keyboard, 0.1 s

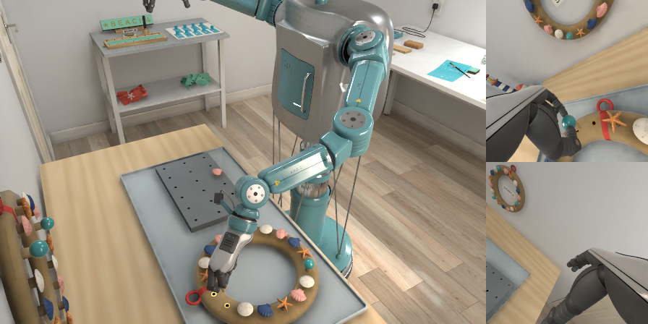R -225 285 1232, 0 100 0, -89 0 -45, 96, tips 15 -12 123, 21 106 124, 4 106 125. L -44 729 566, -1 100 -1, 45 2 89, 12, tips 18 -28 107, 18 -64 108, 7 -45 63. Base. Camera 820, 0 57 82, 100 0 0

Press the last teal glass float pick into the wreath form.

L> d2 f5 s5 q1 x12
